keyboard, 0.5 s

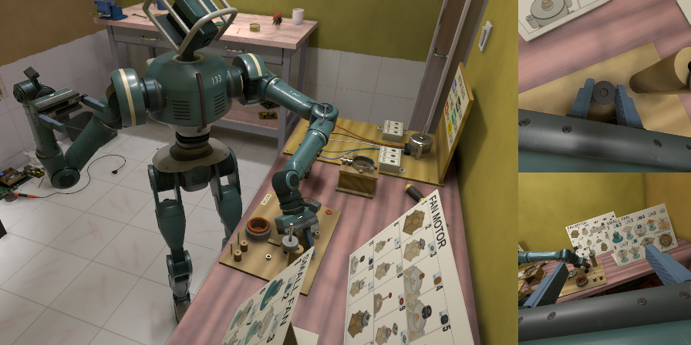R -427 424 826, 84 7 -53, -53 2 -85, 110. L 150 775 717, 29 81 -51, -86 -1 -51, 31. Base. Camera 804, 2 57 82, 100 -3 0

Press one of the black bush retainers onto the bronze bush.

L> d34 r37 w53 q5 x8
